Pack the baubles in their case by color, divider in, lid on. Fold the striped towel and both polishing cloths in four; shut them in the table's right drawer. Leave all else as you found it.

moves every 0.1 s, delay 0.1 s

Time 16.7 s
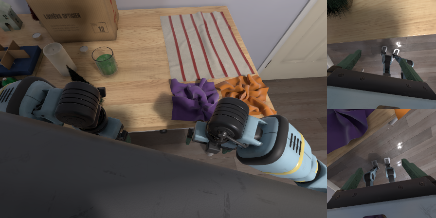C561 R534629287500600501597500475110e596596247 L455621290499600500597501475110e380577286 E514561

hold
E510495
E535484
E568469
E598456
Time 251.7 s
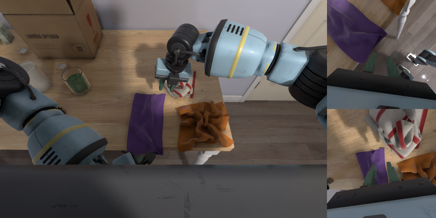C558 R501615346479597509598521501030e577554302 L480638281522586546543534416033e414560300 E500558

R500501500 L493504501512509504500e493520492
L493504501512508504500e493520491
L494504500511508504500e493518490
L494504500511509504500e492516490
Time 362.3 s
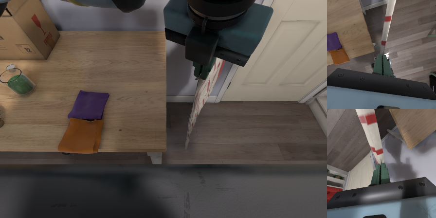C558 R552551373495593535411480540002e596528297 L515552302509598518589500455002e436515303 E500558

R468505499498488499500 L500505489496488499500
R467506499498488498500 L500505489496488499500
R467505499499488498500 L500505489496488498500
R467505499499488499500 L500505490496488498500e501500500
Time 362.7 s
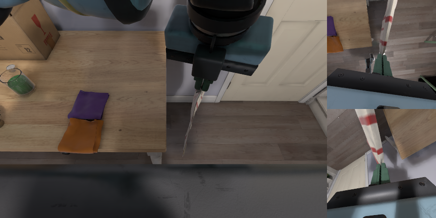C558 R537554373491595531404483523002e587528301 L515555297508599514596496472002e437515303 E500558

R467504499499487499500e479497506 L500504492496488498500e500498501
R466504499499487499500 L501504492496488499500
R465501499499488499500 L501502493497488498500
R467504499499489498500 L501503494497489498500
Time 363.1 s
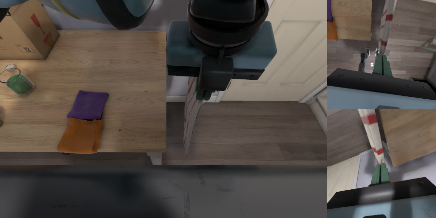C558 R523554373487595528401485505002e576527303 L515556293508599510599493490002e437514303 E500558

R479502500500493499500 L500502497497493499500
R493500500
hold
hold
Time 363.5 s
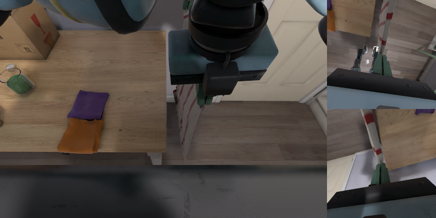C558 R515555372486596526401486497002e572527304 L516556291509599508600491499002e437515303 E500558

hold
hold
hold
L500500499
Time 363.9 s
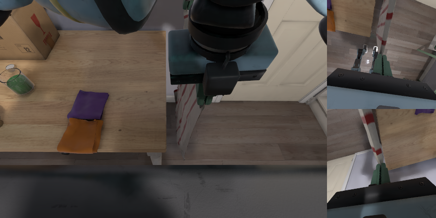C558 R516555372486596526401486497002e572527304 L516556292509599508600491499002e437515303 E500558

hold
hold
hold
hold
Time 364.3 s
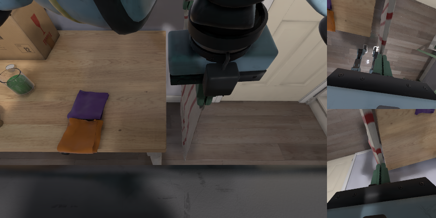C558 R516555372486596526401486497002e572527304 L515556291509599508600491499002e437515303 E500558

hold
hold
hold
hold
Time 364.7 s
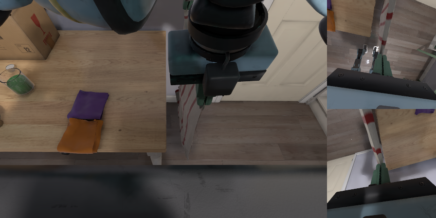C558 R516555372486596526401486497002e572527304 L515556291509599508600491499002e437515303 E500558

hold
hold
hold
hold
